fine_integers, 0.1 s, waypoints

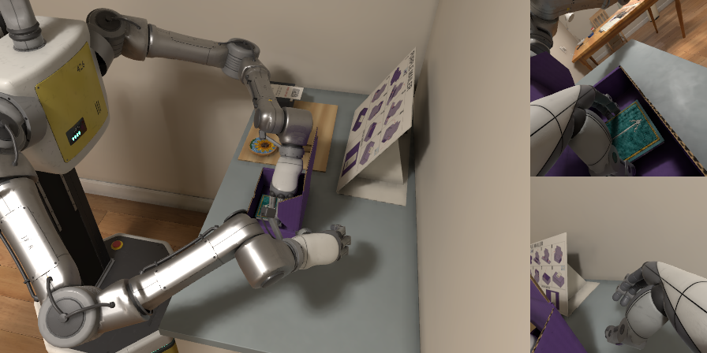R 746 -128 927, -8 79 -61, 99 14 5, 41, tips 14 22 134, 25 79 135, 6 80 135, -11 80 131. L 623 19 821, 0 -2 -100, 0 100 -2, 76, tips 11 -5 134, 26 -97 136, 7 -97 135, -11 -47 60. Base. Camera 773 -782 1689, -17 72 -68, 97 22 -1
74586,-12840,92727,-15244,-18035,-8068,4124,1387,2198,13407,2496,7925,13540,648,7958,13542,-1109,8023,13100,62349,1860,82119,-36,31375,-291,7600,1107,-467,13393,2599,-9713,13576,719,-9661,13515,-1120,-4686,6016,0,0,0

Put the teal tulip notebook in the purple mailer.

74591,-12859,92634,-15142,-18117,-8051,4120,1409,2217,13389,2488,7894,13467,650,7879,13447,-1113,7979,13097,62343,1851,82098,-35,31376,-285,6204,1056,-714,13342,2602,-9661,13575,722,-9613,13516,-1119,-4693,6018,67,39,-7
